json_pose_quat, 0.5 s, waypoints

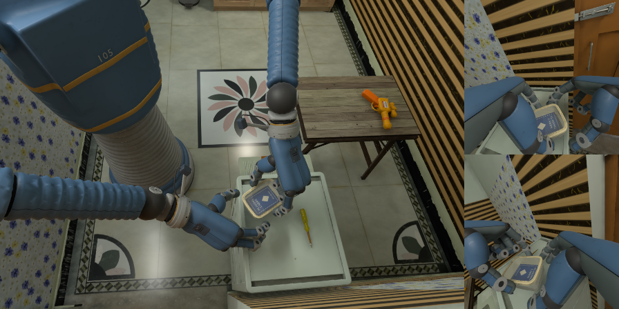R 811 -41 1034, 15 75 -64, 98 -21 -1, 112, tips 27 6 198, 41 144 200, 11 144 200, -18 64 106. L 829 26 1069, -7 -30 -95, -97 24 0, 59, tips 27 -16 198, 27 -130 199, 11 -73 101, -19 -69 90. Camera 883 -264 1835, -27 38 -89, 76 65 5
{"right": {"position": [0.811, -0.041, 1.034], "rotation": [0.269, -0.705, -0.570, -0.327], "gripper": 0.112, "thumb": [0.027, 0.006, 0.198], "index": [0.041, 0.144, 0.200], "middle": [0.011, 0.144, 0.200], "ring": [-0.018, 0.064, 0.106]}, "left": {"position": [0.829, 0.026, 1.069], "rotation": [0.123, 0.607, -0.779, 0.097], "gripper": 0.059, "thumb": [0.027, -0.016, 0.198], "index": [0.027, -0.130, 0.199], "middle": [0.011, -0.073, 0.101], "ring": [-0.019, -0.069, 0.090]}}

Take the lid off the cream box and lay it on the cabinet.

{"right": {"position": [0.816, -0.019, 1.033], "rotation": [0.265, -0.705, -0.569, -0.331]}, "left": {"rotation": [0.123, 0.608, -0.779, 0.096], "gripper": 0.043, "thumb": [0.028, -0.050, 0.194], "index": [0.030, -0.096, 0.194], "middle": [0.011, -0.072, 0.102], "ring": [-0.019, -0.068, 0.090]}}
